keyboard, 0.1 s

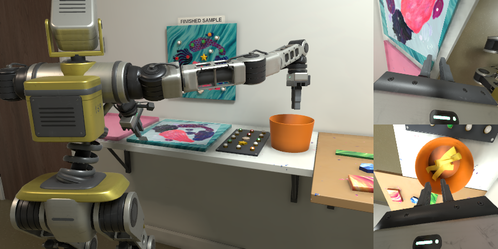R 399 251 1136, -1 99 -14, 6 14 99, 24. L -197 353 1192, 17 82 55, -24 58 -78, 20. Base. Camera 416, -1 27 96, 100 2 0

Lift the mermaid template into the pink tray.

-
